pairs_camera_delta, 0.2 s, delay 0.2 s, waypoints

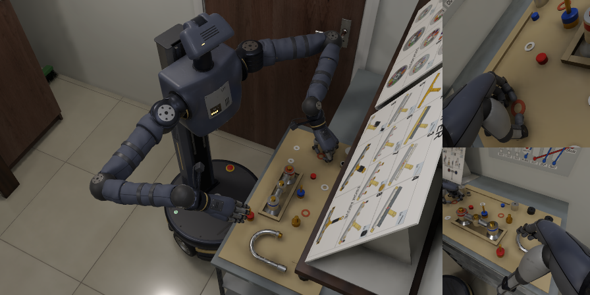R 30 192 1642, 23 18 96, 94 22 -26, 96, tips 15 -12 123, 21 106 124, 4 106 125, -13 107 122, -28 104 102. L 400 40 1935, 7 63 77, -55 -63 56, 16, tips 17 -22 107, 18 -62 109, 6 -43 71, -10 -40 63, -21 -39 57. Base. Camera 1556, -7 -63 -77

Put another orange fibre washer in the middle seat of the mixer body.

R: position x=+0 y=+1 z=+0 thumb thumb_x=+0 thumb_y=+0 thumb_z=+0 index index_x=+0 index_y=+0 index_z=+0 ring ring_x=+0 ring_y=+0 ring_z=+0 | L: position x=+0 y=-2 z=-4 rotation rx=-0.1 ry=-0.3 rz=-0.4 grip=-15 thumb thumb_x=+0 thumb_y=-4 thumb_z=-3 index index_x=+1 index_y=+8 index_z=-4 middle middle_x=+0 middle_y=+0 middle_z=-5 ring ring_x=+0 ring_y=+0 ring_z=-5 little little_x=+0 little_y=-1 little_z=-3 | base forward=+1 left=+0 turn_left=-0.1
